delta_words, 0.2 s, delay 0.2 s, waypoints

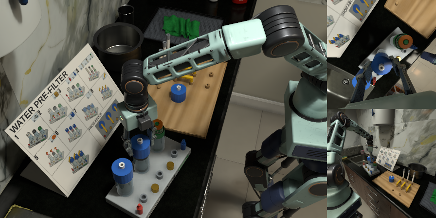R -68 920 660, 0 100 0, 86 0 50, 58. Base. Camera 1082, 0 75 66, 100 0 0

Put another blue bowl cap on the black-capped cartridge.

R right 1 up 1 near 1 cw 27 close 9 B500501500
